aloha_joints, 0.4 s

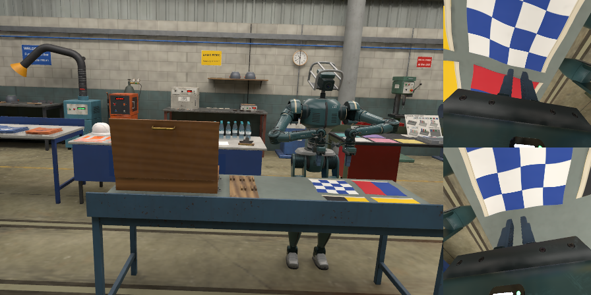R joints 54 31 -69 114 62 -102 -16, 371 -92 136, 0 0 -100, 100 1 0, 17. L joints 78 35 -97 115 75 -82 -8, 374 101 139, 1 0 -100, -100 -1 -1, 17. Torso joints 484. Base. Camera 2499 -742 663, -98 0 -20, 0 100 3
[1.370, 0.614, -1.692, 2.010, 1.309, -1.424, -0.133, 0.15, 0.935, 0.541, -1.210, 1.994, 1.080, -1.780, -0.282, 0.15, 0.484, 0.000, 0.000, 0.000]

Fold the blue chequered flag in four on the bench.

[1.370, 0.612, -1.692, 2.009, 1.309, -1.426, -0.131, 0.15, 0.934, 0.543, -1.210, 1.995, 1.081, -1.778, -0.284, 0.15, 0.484, 0.000, 0.007, 0.002]
